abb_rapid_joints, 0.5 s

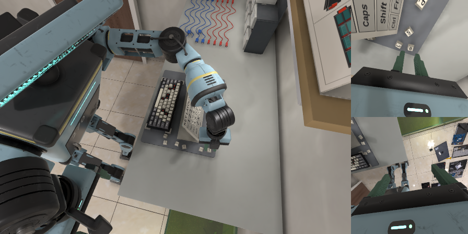R joints 19 136 36 120 141 -85 46, 344 -262 335, 0 0 -100, 0 -100 0, 110. L joints 123 9 -109 65 108 -69 151, 605 28 54, 3 -14 -99, 99 16 1, 26. Torso joints 414. Base. Camera 530 -233 770, -12 46 -88, 97 24 -1
T_ROB_R: MoveAbsJ [19.3,136.2,36.5,119.5,141.3,-85.4,45.8], vmax, fine, tool0;
T_ROB_R: g_MoveTo 110.0;
T_ROB_L: MoveAbsJ [122.6,9.3,-109.4,64.6,107.9,-69.1,150.6], vmax, fine, tool0;
T_ROB_L: g_MoveTo 26.0;
Set_torso [413.6];
Set_base [0.0,0.0,0.0];

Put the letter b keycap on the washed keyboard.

T_ROB_L: MoveAbsJ [120.8,8.8,-109.7,63.6,106.9,-68.0,150.2], vmax, fine, tool0;
